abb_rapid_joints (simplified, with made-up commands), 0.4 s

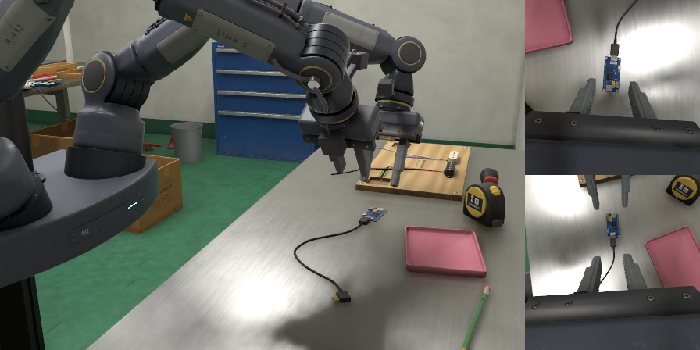R joints -21 54 -7 68 25 51 100, 594 68 922, 8 59 -80, 99 -14 0, 31. L joints -13 63 -48 55 45 82 55, 615 203 864, -7 -41 -91, -99 15 0, 46. Torso joints 463. Camera 782 -786 1179, -35 89 -30, 93 37 -1
T_ROB_R: MoveAbsJ [-21.0,53.6,-6.8,68.4,25.3,51.2,99.8], v10, fine, tool0;
T_ROB_R: g_MoveTo 30.5;
T_ROB_L: MoveAbsJ [-12.6,62.6,-47.9,55.3,44.9,81.9,55.5], v10, fine, tool0;
T_ROB_L: g_MoveTo 46.0;
Set_torso [462.9];

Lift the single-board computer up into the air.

T_ROB_R: MoveAbsJ [-20.9,53.6,-6.7,68.4,25.5,51.0,99.6], v10, fine, tool0;
T_ROB_L: MoveAbsJ [-12.6,63.0,-47.5,55.8,45.3,81.0,55.4], v20, fine, tool0;
